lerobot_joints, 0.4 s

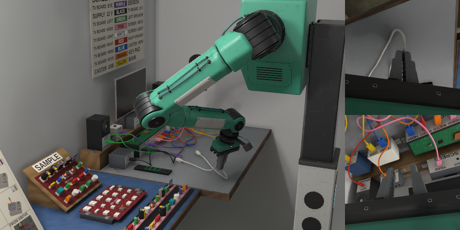R joints 15 59 -32 108 35 -68 52, 568 -435 194, 48 -13 -87, 25 97 0, 27. L joints 53 10 -124 116 21 -78 98, 244 -33 62, 24 -15 -96, 50 86 -1, 3. Torso joints 848. Base. Camera -227 1705 803, 34 -89 -29, -93 -36 1
{"right_j1.pos": 15.4, "right_j2.pos": 59.3, "right_j3.pos": -31.9, "right_j4.pos": 108.5, "right_j5.pos": 34.5, "right_j6.pos": -67.6, "right_j7.pos": 51.5, "right_grip.pos": 24, "left_j1.pos": 53.4, "left_j2.pos": 9.8, "left_j3.pos": -124.3, "left_j4.pos": 116.1, "left_j5.pos": 21.4, "left_j6.pos": -78.1, "left_j7.pos": 97.7, "left_grip.pos": 3, "t1.pos": 848.1, "forward.pos": 0.0, "left.pos": 0.0, "turn_left.pos": 0.0}

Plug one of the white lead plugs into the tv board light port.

{"right_j1.pos": 15.4, "right_j2.pos": 59.2, "right_j3.pos": -32.0, "right_j4.pos": 108.3, "right_j5.pos": 34.5, "right_j6.pos": -67.5, "right_j7.pos": 51.4, "right_grip.pos": 24, "left_j1.pos": 51.1, "left_j2.pos": 11.0, "left_j3.pos": -126.2, "left_j4.pos": 113.0, "left_j5.pos": 20.0, "left_j6.pos": -75.0, "left_j7.pos": 97.4, "left_grip.pos": 0, "t1.pos": 849.2, "forward.pos": 0.2, "left.pos": 0.0, "turn_left.pos": 0.0}
